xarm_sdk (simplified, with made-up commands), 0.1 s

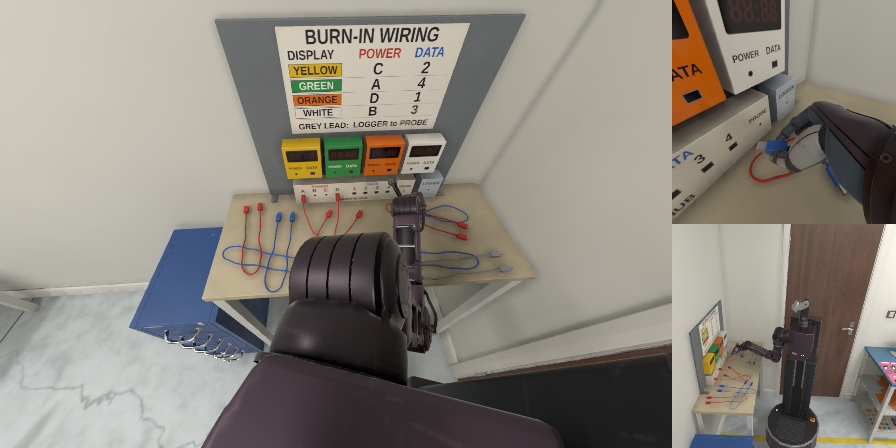R -43 -626 66, 35 -54 -77, -84 -54 0, 4, tips 13 27 104, 16 49 105, 5 38 52, -8 36 47, -18 35 43. Base. Head -78 52. Camera 64 -76 605, 13 -60 -79, -98 -21 0
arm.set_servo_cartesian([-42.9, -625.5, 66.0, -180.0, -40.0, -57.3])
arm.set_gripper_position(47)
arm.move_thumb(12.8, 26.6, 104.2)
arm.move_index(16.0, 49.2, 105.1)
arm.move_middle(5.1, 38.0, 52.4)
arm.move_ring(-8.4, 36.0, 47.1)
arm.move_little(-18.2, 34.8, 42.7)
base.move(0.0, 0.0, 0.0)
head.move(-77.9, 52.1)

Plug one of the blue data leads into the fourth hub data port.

arm.set_servo_cartesian([-30.4, -628.3, 65.8, -179.9, -40.1, -67.3])
arm.set_gripper_position(0)
arm.move_thumb(15.2, 47.6, 96.4)
arm.move_index(16.5, 28.8, 95.9)
arm.move_middle(5.0, 37.6, 52.7)
arm.move_ring(-8.9, 35.5, 46.7)
arm.move_little(-17.7, 34.0, 43.5)
base.move(0.1, -0.1, 0.0)
